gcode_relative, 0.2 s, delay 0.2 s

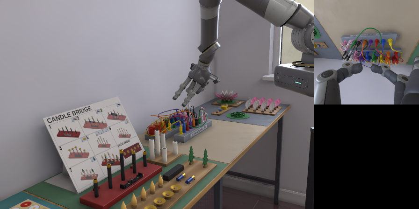R 340 -514 234, 11 -47 -88, 82 55 -19, 20, tips 0 -22 158, 30 125 157, 0 21 160, -30 125 157. Base. Camera 801 1037 570, -16 -96 -23, -98 18 -4

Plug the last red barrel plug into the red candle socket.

G91 G1 X-20.9 Y-0.9 Z-9.1 A-0.1 B-4.0 C3.4 S19.3
